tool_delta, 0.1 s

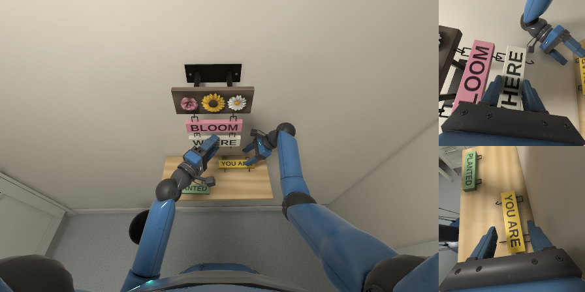R 130 745 503, -61 79 -1, -1 0 100, 64. L -17 524 411, 59 0 81, -1 100 0, 44. Base. Head 0 53. Camera 1679, 0 80 61, 100 0 0

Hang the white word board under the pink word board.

R500500500 L498506502500500500490
